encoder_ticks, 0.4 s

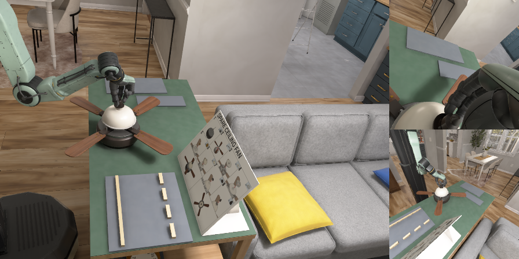R joints 27 8 118 37 -109 -55, 501 -79 212, 0 0 -100, 70 72 0, 21, tips 19 35 149, 31 76 150, 8 75 150, -13 49 80. Torso joints 804. Base. Camera 172 -1248 1014, 43 68 -60, 89 -42 16
2358,2140,3392,2474,805,1422,21,19,35,149,31,76,150,8,75,150,-13,49,80,804,0,0,2048

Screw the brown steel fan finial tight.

2317,2067,3485,2326,924,1664,4,21,47,146,30,70,148,8,68,148,-13,49,76,804,0,0,2048
